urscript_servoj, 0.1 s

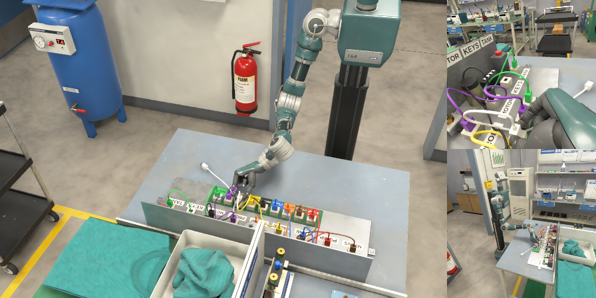R joints 17 13 -7 87 -32 -72 116, 629 -327 851, 67 -5 -74, -4 -100 3, 4, tips 17 34 124, 15 60 126, 7 45 63, -10 43 56, -22 42 51. Torso joints 752. Base. Camera 1578 -44 2003, -69 -24 -68, -29 96 -5
servoj([0.2888, 0.2271, -0.1225, 1.5109, -0.5641, -1.2488, 2.0187])
rq_move(245)
set_thumb([0.017, 0.034, 0.124])
set_index([0.015, 0.060, 0.126])
set_middle([0.007, 0.045, 0.063])
set_ring([-0.010, 0.043, 0.056])
set_little([-0.022, 0.042, 0.051])
set_torso([0.752])
set_base([0.000, 0.000, 0.0000])

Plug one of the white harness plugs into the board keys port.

servoj([0.2878, 0.2271, -0.1223, 1.5136, -0.5620, -1.2503, 2.0169])
rq_move(255)
set_thumb([0.017, 0.033, 0.124])
set_index([0.015, 0.061, 0.126])
set_ring([-0.010, 0.043, 0.055])
set_base([0.000, 0.000, 0.0002])
